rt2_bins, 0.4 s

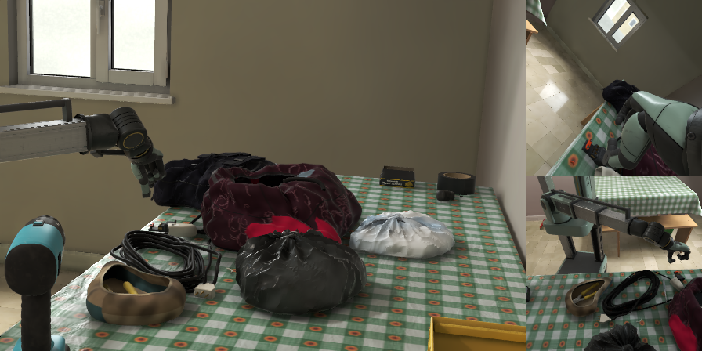R 393 793 95, 12 28 -95, -34 91 22, 16, tips 17 25 107, 17 69 108, 6 43 74, -10 40 66. Camera 1331 -802 530, -37 91 -20, 92 39 4

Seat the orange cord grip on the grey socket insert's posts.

1 128 128 128 128 128 128 213 128 128 128 128 128 128 128 128 128 128 128 128
